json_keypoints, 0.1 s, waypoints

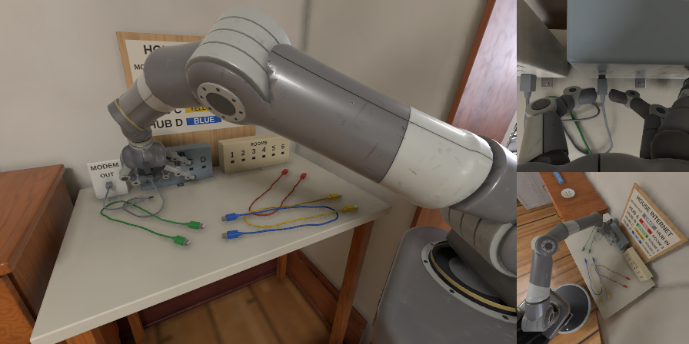R 863 62 869, 42 -25 -87, -46 -89 3, 18, tips 0 -22 157, 30 128 153, 0 20 160, -30 126 155. Base. Camera 164 402 1223, 55 -72 -42, -79 -61 1
{"arm": {"points": [812.4, 92.0, 973.8, 872.1, 79.2, 868.7, 854.6, 45.3, 869.8], "thumb": [0.0, -21.7, 156.6], "index": [30.3, 128.5, 153.2], "middle": [0.0, 19.7, 159.7], "ring": [-30.3, 126.3, 155.5]}, "base": [0.0, 0.0, 0.000]}

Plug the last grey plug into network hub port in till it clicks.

{"arm": {"points": [798.8, 98.8, 971.0, 859.8, 85.1, 866.5, 839.9, 48.7, 867.9], "thumb": [0.0, -23.4, 156.7], "index": [30.3, 125.2, 156.6], "middle": [0.0, 21.2, 159.6], "ring": [-30.3, 126.2, 155.5]}, "base": [-0.1, 0.0, 0.000]}
